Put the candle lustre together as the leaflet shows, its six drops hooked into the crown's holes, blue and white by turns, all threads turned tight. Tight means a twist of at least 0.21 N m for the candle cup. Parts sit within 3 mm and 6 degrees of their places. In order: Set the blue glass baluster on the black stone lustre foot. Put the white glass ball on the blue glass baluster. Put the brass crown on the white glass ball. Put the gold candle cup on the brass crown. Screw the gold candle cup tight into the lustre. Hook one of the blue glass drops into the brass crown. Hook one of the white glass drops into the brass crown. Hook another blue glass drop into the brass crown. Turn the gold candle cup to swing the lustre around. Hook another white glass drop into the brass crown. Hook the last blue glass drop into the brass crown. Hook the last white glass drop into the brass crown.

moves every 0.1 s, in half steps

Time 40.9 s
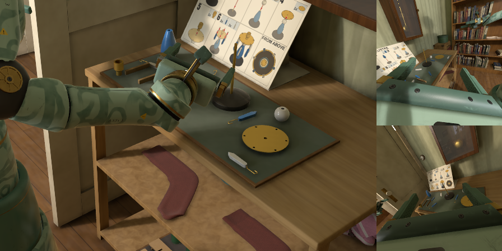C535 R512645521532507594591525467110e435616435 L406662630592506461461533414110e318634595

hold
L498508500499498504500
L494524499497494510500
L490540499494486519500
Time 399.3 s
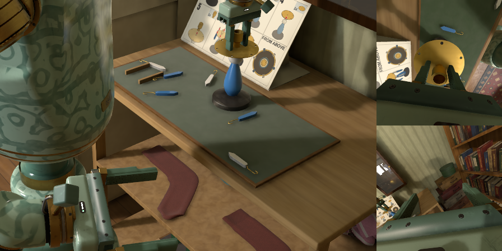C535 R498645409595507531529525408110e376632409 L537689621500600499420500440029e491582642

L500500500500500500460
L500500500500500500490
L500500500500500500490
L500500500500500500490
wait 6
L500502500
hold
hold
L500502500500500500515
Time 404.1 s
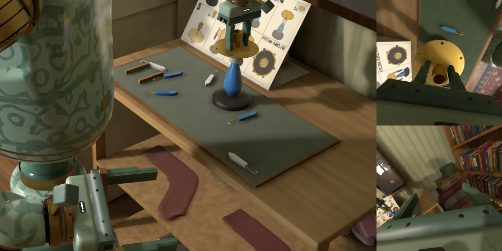C535 R498645409595507531529525408110e376632409 L537689621500600499420500440044e492582642

hold
L498500500500500500460
L498500500500500500460
L500500500500500500464
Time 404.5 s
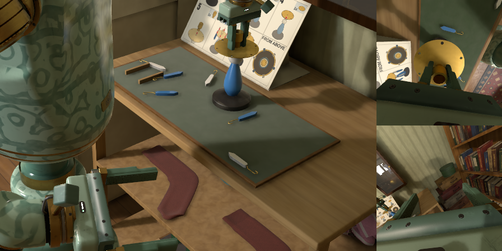C535 R498645409595507531529525408110e376632409 L537689621500600499420500440029e491581642

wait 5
L500502500
hold
hold
L500502500498500500515
L500500500
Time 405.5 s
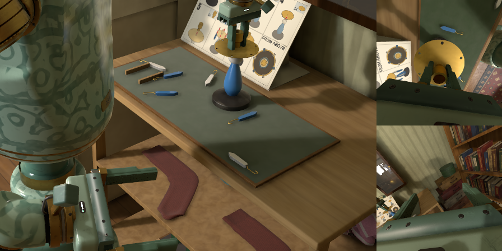C535 R498645409595507531529525408110e376632409 L537689621500600499420500440029e491582642

hold
hold
L500500500500500500460
L500500500500500500460
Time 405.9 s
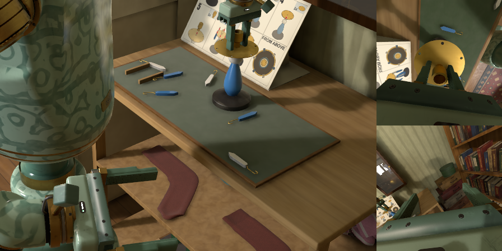C535 R498645409595507531529525408110e376632409 L537689621500600499420499440029e491582642

L500500500500500500471
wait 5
L500502500
hold
hold
L500502500500500500515
hold
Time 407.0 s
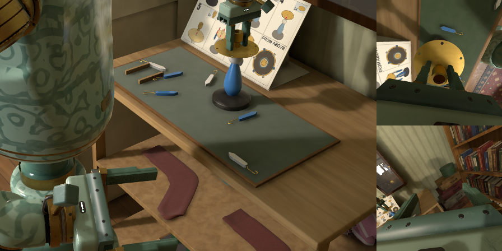C535 R498645409595507531529525408110e376632409 L537689621500600499420499440044e491582642

L500500500
hold
L498500502500500500460
L498500500500500500460
